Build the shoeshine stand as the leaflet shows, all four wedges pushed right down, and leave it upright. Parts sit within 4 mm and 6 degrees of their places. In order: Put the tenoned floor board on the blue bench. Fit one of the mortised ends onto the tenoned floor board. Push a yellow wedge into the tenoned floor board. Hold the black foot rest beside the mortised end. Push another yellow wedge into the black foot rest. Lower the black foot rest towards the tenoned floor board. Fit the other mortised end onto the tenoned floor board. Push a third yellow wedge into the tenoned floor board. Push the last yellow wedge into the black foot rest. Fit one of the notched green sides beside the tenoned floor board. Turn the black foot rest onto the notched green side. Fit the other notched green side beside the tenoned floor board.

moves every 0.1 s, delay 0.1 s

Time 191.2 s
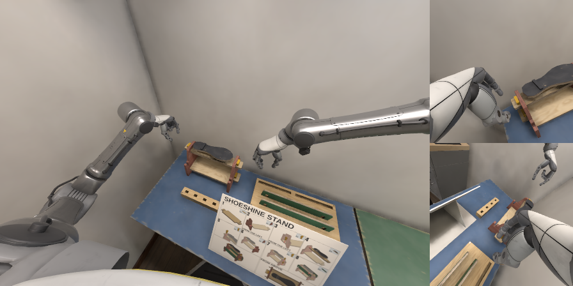C545 R563627342522597493405523523033t514526634i525575636m507575636r489576632e631526292 L452623388522597499460509409026t514479634i516420636m507453580r489457571e391614296

R532524487501481498500e510515493
R530524487501482498500e508514494
R528524487501482499500e509516493
R526524486500482500500
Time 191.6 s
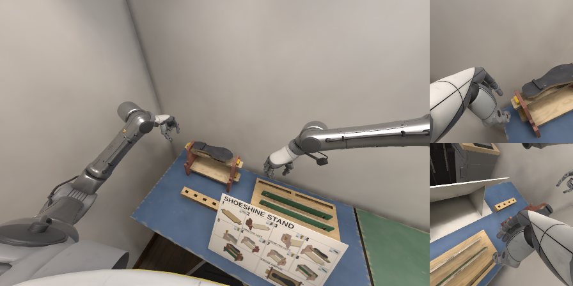C545 R576638337525597501403525496033t514526634i525575636m507575636r489576632e636532288 L452622388522597499460509409026t514478634i516420636m507453580r489457571e390614296

R524523486499482501500
R523523486499482501500
R521522486499482501500
R519522486498482502500
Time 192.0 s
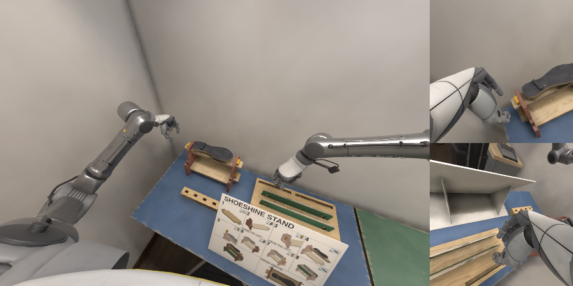C545 R587649332522597507408523470033t514526634i525575636m507575636r489576632e640540284 L452622388522597499460509409026t514478634i516420636m507453580r489457571e390614296

R517521485497482502500
R515520485497482503500e499517503
R514520486497483503500e498514504
R512518486497484503500
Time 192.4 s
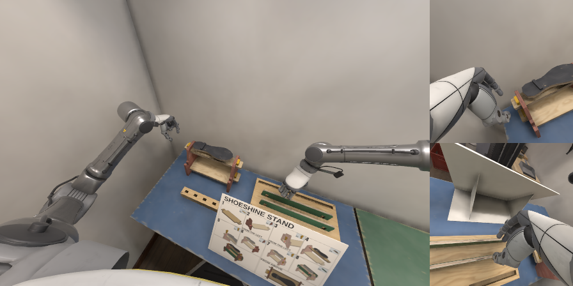C545 R594658326515599508418517445033t514526634i525575636m507575636r489576632e642547283 L452623388522597499460509409026t514478634i516420636m507453580r489457571e390614296

R511517487497485503500
R510517487497486503500
R510516487497486503500
R510516487497485503500
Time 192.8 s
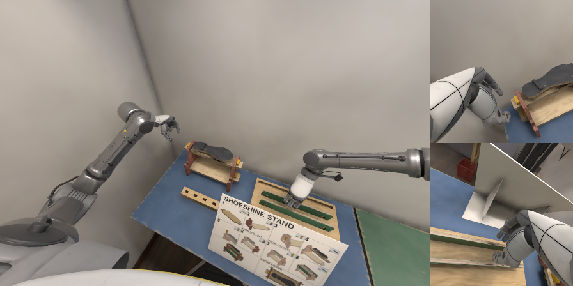C545 R599667320507600506434509425033t514526634i525575636m507575636r489576632e641556283 L452623388522597499460509409026t514478634i516420636m507453580r489457571e390614296

R510516487497485502500
R509516488497486502500
R509516488496487503500e493513507
R508513490497488502500
